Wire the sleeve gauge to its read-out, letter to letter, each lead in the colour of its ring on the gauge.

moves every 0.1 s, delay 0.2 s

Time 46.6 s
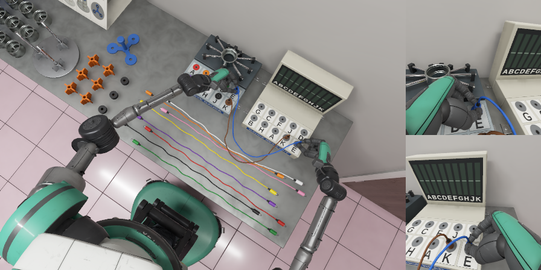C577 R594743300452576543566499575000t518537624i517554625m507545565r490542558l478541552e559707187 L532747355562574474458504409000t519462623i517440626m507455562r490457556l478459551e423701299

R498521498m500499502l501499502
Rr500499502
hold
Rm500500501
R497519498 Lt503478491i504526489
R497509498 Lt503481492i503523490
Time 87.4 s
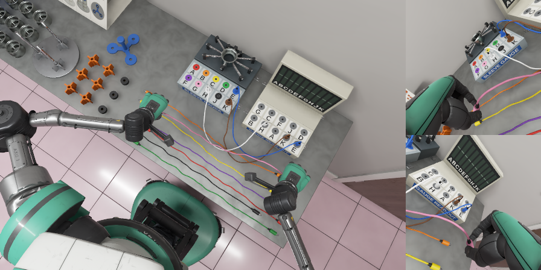C577 R571723270514599494558497581003t515533624i516558626m507544565r490543557l479542552e574679170 L464725327487599510451502413002t515466625i516441626m506456564r490457557l478459552e373674301

R494496554511502513500t502511496i502489496m500501498 L526494535492499485500t502489496i502512496r500499498e510500506
R494499555510502514500r500501499 L526497535492499485500t502488496i502513496m500500498e513503506
R494502555510502514500t501511497 L526502535492499484500t501487496i502514495e515507506
R494504554511502513500 L525506535492499484500i502513496
R494509553511502513500 L525512533492499485500
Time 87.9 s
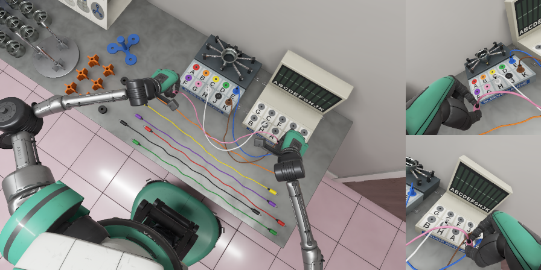C577 R566720299490599511561498579003t516533624i516557625m507545563r490543556l478542551e571686190 L478721343513599495453502412001t515465624i516441626m507455564r490457557l478459552e377674303

R494514553511502513500 L523519531492498485500
R495520550511502513500 L521525528492498485500
R496528543511502513500 L516532522492499485500
R497534533511502513500 L511534515492499485500
R499535520510502513500e485514510 L504533508492499485500
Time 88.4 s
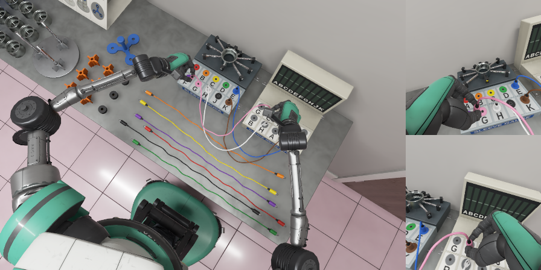C577 R562725327467590528563500577003t515533624i516557625m507545563r490543556l478542551e562692209 L492727360539590481456501410001t515465624i516441626m507455563r490457556l478459551e387680306

R501531509510502512500 L501527504493499486500
R503519502507502508500 L499516501496499491500
Lt502489497i502512496l500499499
R501500499t501510497i501491497 L500500499500499499500t502492498i502508497
Rt501507498i501495498 Lt502494498i501507498m500500501r500500501l501500501
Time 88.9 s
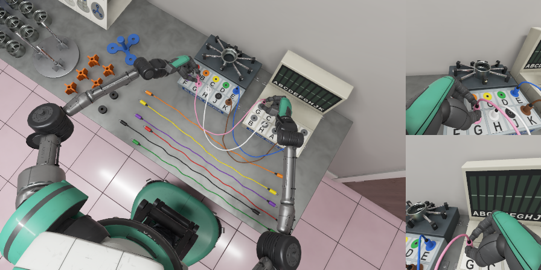C577 R561739338449575543565501576003t515533624i516557625m507545563r490543556l478542551e555699215 L495740364559575472457500410001t515465624i516441626m507455563r490457556l478459551e391690304

Rt501505499i501497499m500499501r500499501l500500501 Lt502493498i501506498m500500502r500501502l501501502
Rm500499502r500499502 Lt501492498m500500503
Ri500495499m500499503l501499502 L500500500t501493498r500501502l500501502
Rr500499502
hold
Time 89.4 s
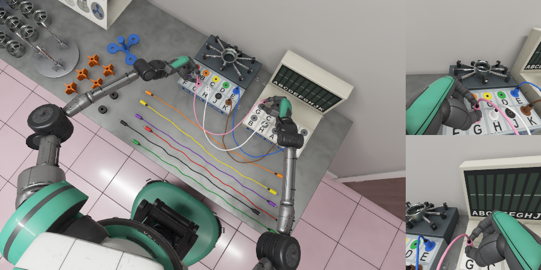C577 R561739338450575543566501575003t515533624i517558626m507545564r490542557l478542552e555699214 L495740364560575472458500409002t516465625i516441626m507456565r490458558l479459552e391690304

hold
R500504499501500500500 L500503498501501501500
R500508498503500500500 L501507497
R500509498 L501508497501500501500
R501506500 L500506499
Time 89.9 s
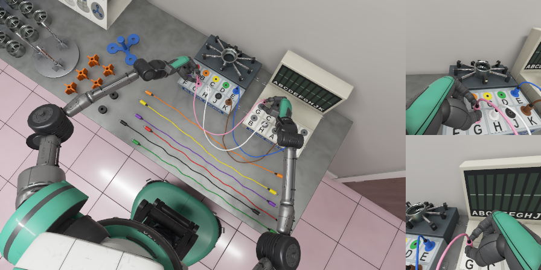C577 R561740338450575543566501575003t515533624i516558626m507544566r490541559l479541553e554700214 L495741364559576472457500410002t515465625i516441626m507455566r490458559l478460554e391690303

R500505500 L500505500
R500505500 L500505500
R499505500 L500505500
R499505499 L499505500
Rt500506498i501494498
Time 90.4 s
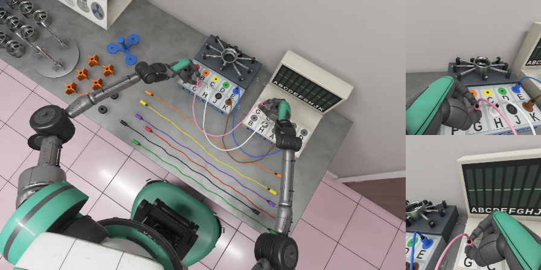C577 R561743338450574545566499575003t516533624i516558626m507544566r490541559l479541553e554701214 L495744363559576473457501410002t516465625i516441626m507455566r490458559l478460554e391691303

R500504500t499507498i501493498r500501499 Lt500492498i501508498
Rt499509497i501492497m500500499r500501498l500501499 Lt500491497i501509497r500500499l501500499
Rt499510497i501491497m500500498 Lt500489497i501511497m500500498r500499498l500499498
Rt499511497i502490497m500500497r500501498l500501498 Li502512496
Ri502489496m500501498 Lt501487496i502513496m500500497r499499498
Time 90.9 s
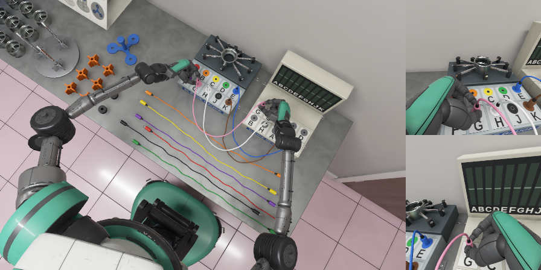C577 R561744338449574545566499575002t516534624i516558626m507544566r490542558l479541553e553701214 L495745363559576473457501409002t516465624i516441626m507455566r490458559l478460554e392692303

Rt500514495i503486495 Lt502484494i503516494m500500499
R500504500t501522491i504478490 L501503499t503475490i504524490
R500506500t501527488i504474487 L501505499t503471487i505528486
R499510500i505473487 L500509499i505529486
R499515499 L499513499m500500499l500500499
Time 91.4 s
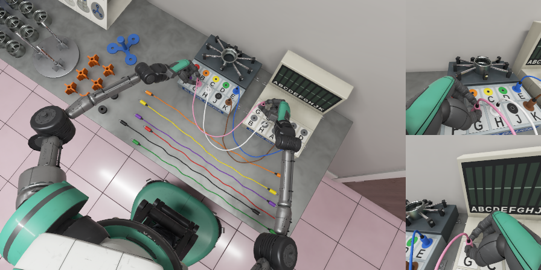C577 R561744338450574545566499575001t516535624i516557625m507545563r490543556l478542551e553701214 L495745363559576473457501409001t516464624i516441626m507455564r489457557l478459552e392692303

R500517498 L499516499e502502500
R500519498 L499517499
R499519499 L499515499
hold
Rt500525490i505472487m500500499
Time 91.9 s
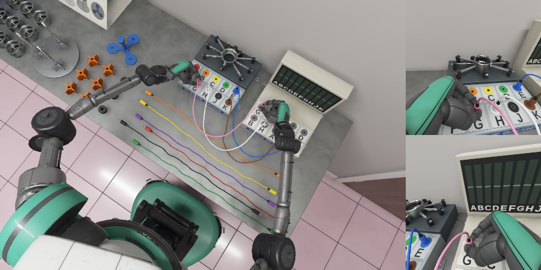C577 R561745337450573547566497575001t518536623i516557625m507545563r490543556l478542551e552702214 L495747363560576474458502409000t517463624i516441626m507455563r489457557l478459551e393692303

hold
hold
hold
hold
hold
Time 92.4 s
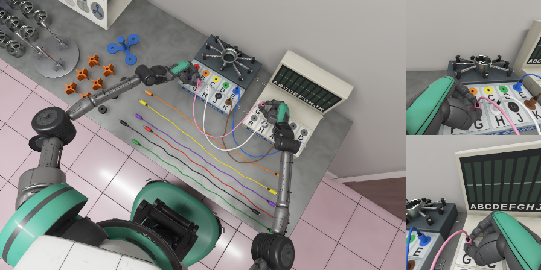C577 R561747337450573547566498575001t520536624i517557626m507545563r490543556l478542551e552703214 L495747363560576474458502409000t517463624i517441626m507455563r489457557l478459551e392692303

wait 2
R499504499 L499506499
R499496499t499519493i503478491 L499500499
R499495500t500506498i501492497 L499499499
Rt501499500i501500500
Rt502499500i501501500
R499497499t501499500i500501500
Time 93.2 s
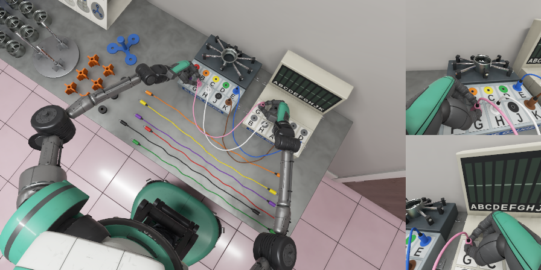C577 R561746338450574545566499575002t518535624i516558626m507545562r490543556l478542551e553702214 L495747363559576473457501410000t516464624i516441626m507455563r489457557l478459551e391692303

Rt501498499i500501499 L499500499
Rt501496499i500503499
Rt500497500
Rt500499500
Rt498500501i499502500m500499505r500499502l501498502
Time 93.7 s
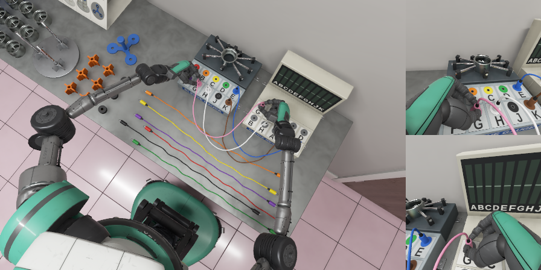C577 R561745337450574545566499575007t520531623i517562625m507545562r490543556l478542551e553702214 L495747363559576473457501409000t515463624i516441626m507455563r489457557l478459551e392692303

Rt497500500i499501500m500498507r500497504l501497503
Rt496499500i499500500m500499508r500498506l500499504 Lt504473488r500499499
Rt497499500r500499503l500499503
R499499500m499501504r500500502
R498495501497500498500m499500502r500500502l500500502
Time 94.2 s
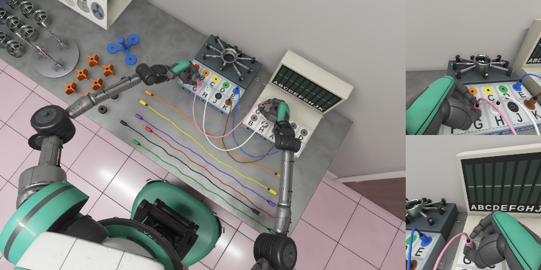C577 R561745337450574545566499575009t516530624i516564625m507543570r490540561l478540555e553702214 L495747363559576473457501409000t516463624i516441626m507455563r489457556l478459551e392692303

R498490503495500496500m500500502l500500502
R499491503m500500502r500500502
Rm500500502r500500502l501500502
Rr500500502
Rt500502500i500498500l501500502
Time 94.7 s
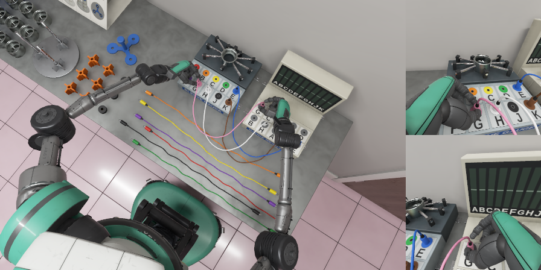C577 R560743338452578541566500575009t515529624i516564625m506544573r490540564l478539557e554700215 L495747363559576473457501409000t516463624i516441626m507455563r490456556l478459551e392692303

Rt500504500i500496500l500500501
Ri500495500r500500501
Rt499503500i500495500
Rt499503500i500495500
Rt500503500 Lt505473488
Rt500503500
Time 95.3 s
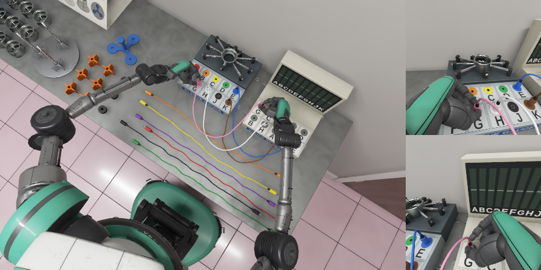C577 R561743338452577541566500575002t515534624i516558626m506544574r490540566l479539559e554700215 L495747363559576473457501409000t516463624i516441626m507455563r490456556l478459551e392692303

Rt501503499i501495498
Rt500506498i501492497m500500498r500500498l500500498
R499501499t500507498i501492497m500500497r500500497
R499503499i501493498m500500497l501500497
Rm500500497r500500497
Rm500500497r500500497l501501498
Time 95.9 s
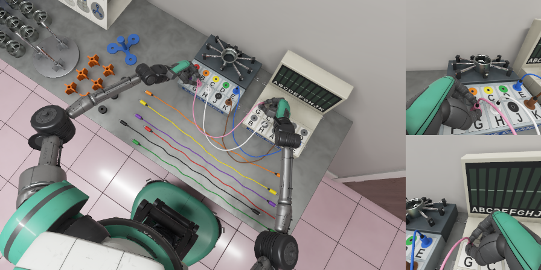C577 R561743338452577542566500575000t515536624i516555625m506544572r490540563l479539557e554700215 L495747363559576473457501409000t516463624i516441626m507455563r490456556l478459551e392692303

Rm500500497l500501498
Rr499501498
R499503499i501494498
R499506499
R499509499
R499512498
R499516498
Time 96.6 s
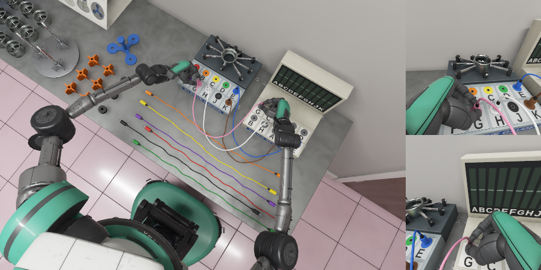C577 R561743338452577542566500575000t516536624i516554625m506544568r490541560l479540555e553700215 L495747363559576473457501409000t516463624i516441626m507455563r490456556l478459551e392692303

R499519497
R498522497
R498524497
R498526497t498505498r500500501
Rl500500501
